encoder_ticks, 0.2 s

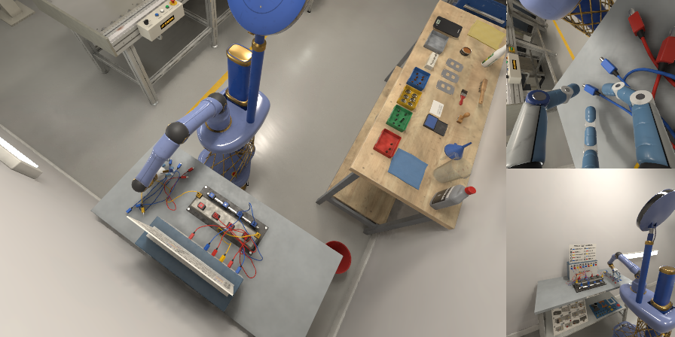R joints -8 60 -19 78 0 90 -23, 436 -84 44, -72 -18 -67, 65 16 -74, 39, tips 0 -27 147, 24 14 146, -24 14 146. Torso joints 558. Base. Camera 665 532 1315, -35 -15 -92, -54 84 7
1959,2725,1827,2930,2044,3071,1784,39,0,-27,147,24,14,146,-24,14,146,558,0,0,2048

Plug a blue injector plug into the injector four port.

1924,2692,1827,3026,1985,2983,1748,31,0,-23,147,21,12,146,-20,12,146,558,0,0,2048
